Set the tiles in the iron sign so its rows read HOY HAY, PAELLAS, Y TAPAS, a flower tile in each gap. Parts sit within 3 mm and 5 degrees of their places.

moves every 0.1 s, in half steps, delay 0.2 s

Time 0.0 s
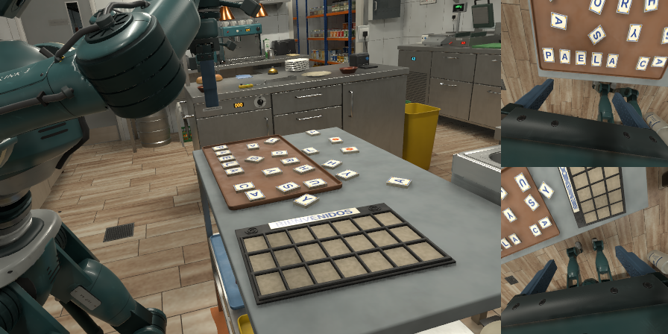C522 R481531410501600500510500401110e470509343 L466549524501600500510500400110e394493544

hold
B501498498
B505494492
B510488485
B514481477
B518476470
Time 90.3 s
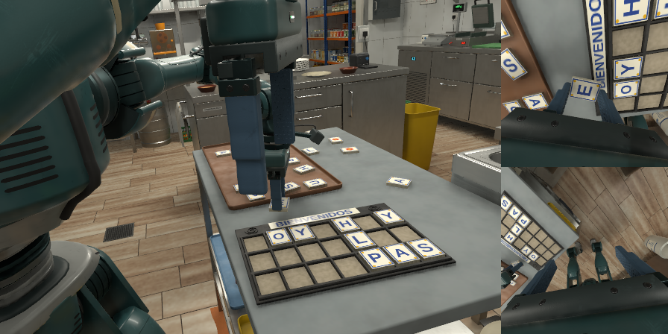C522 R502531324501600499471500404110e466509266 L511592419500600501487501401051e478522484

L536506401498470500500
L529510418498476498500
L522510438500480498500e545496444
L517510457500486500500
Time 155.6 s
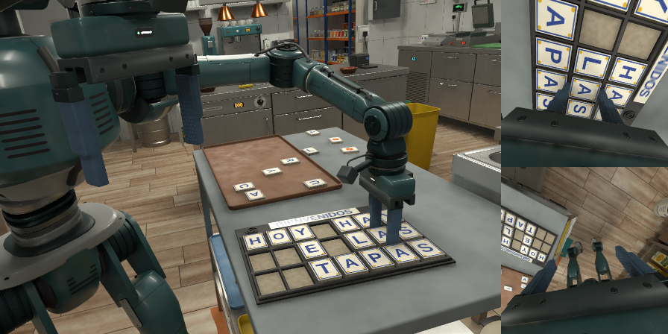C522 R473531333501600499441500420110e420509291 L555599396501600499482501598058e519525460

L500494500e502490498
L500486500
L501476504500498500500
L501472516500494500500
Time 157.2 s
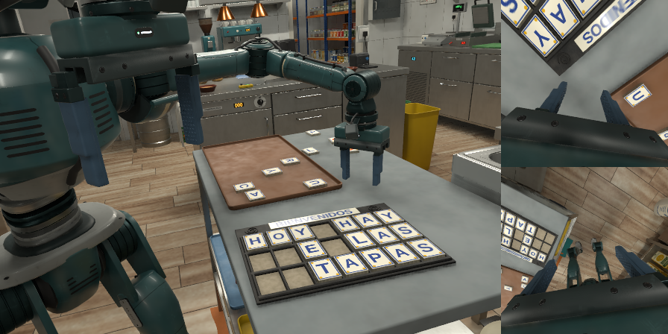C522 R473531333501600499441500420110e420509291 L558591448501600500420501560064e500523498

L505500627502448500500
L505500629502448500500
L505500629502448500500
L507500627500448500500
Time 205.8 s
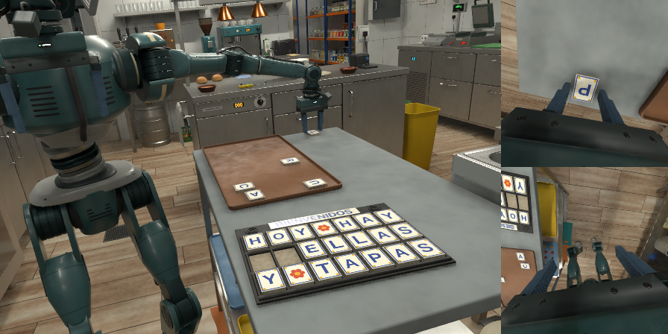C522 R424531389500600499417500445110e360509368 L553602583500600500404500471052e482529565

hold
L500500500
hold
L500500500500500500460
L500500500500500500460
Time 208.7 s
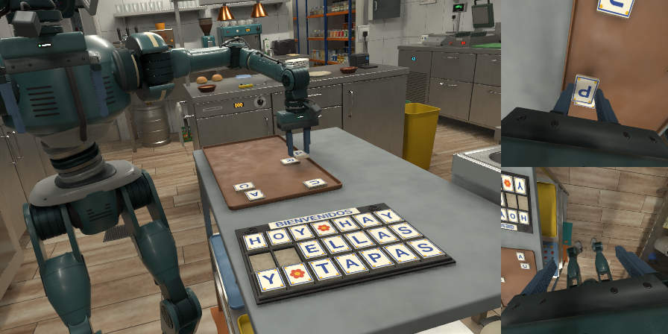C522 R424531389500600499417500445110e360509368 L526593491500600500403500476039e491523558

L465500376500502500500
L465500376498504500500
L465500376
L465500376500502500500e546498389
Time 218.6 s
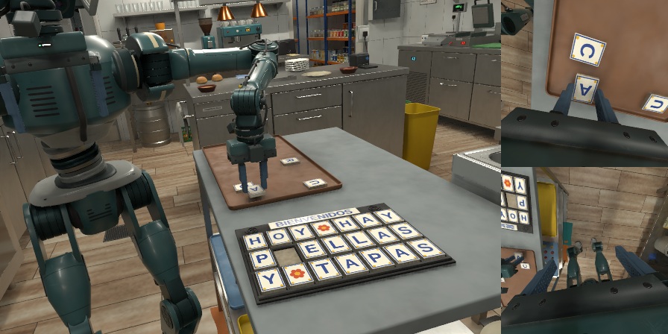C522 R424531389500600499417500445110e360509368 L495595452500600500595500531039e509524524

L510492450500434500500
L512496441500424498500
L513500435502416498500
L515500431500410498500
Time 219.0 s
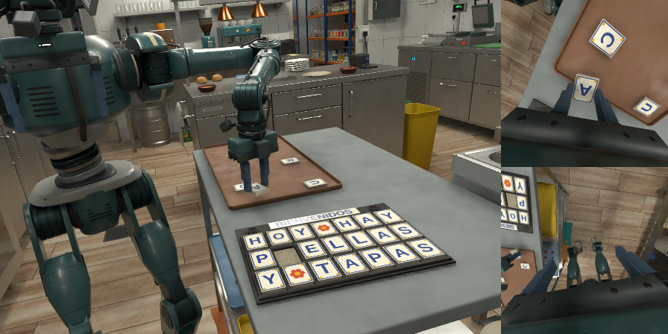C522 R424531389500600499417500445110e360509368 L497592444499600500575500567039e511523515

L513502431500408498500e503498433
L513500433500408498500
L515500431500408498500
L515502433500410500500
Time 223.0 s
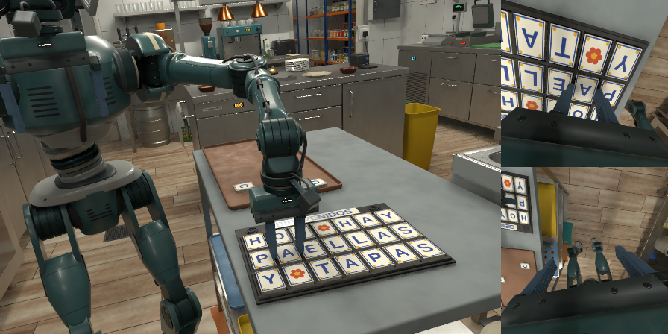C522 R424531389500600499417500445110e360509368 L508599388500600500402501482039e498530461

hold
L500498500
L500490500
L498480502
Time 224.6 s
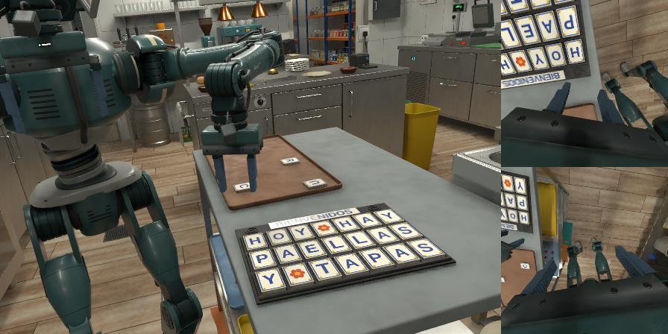C522 R424531389500600499417500445110e360510368 L482575422501600499405501531052e510516491

L452470563502526502500
L460476551502522502500e503486528
L470482537502516502500
L480488526500512502500
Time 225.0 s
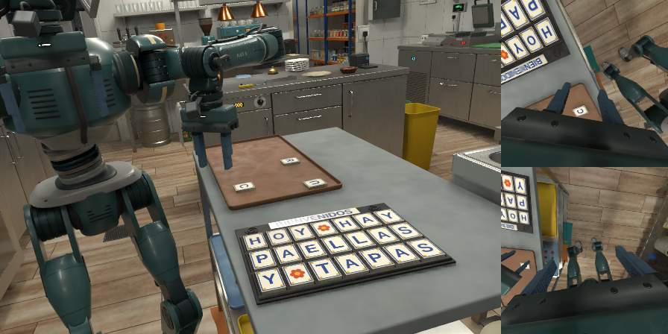C522 R424531389500600499417500445110e360509368 L474569434501600499411501546052e511514499

L488494516500508502500
L493494509
hold
hold
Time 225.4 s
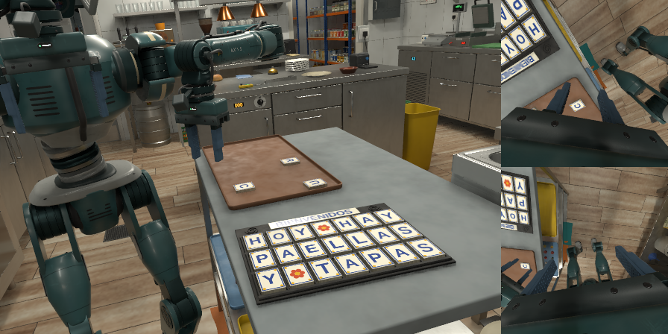C522 R424531389500600499417500445110e360509368 L471567438500600499414500552052e511513501

hold
hold
hold
hold
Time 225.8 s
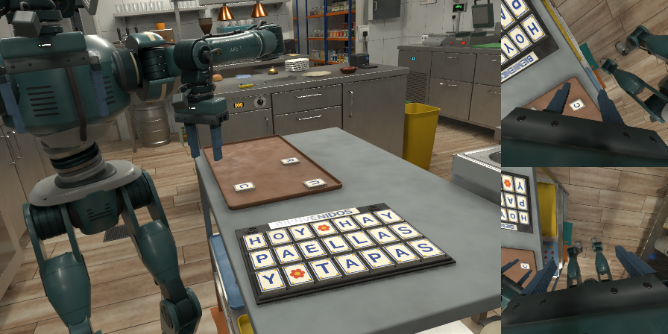C522 R424531389500600499417500445110e360509368 L471567438500600500414500552052e511513501

hold
hold
hold
hold
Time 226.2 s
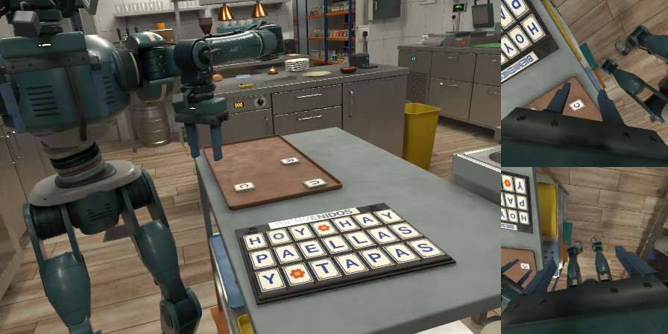C522 R424531389500600499417500445110e360509368 L471567438500600500414500552052e511513501

done
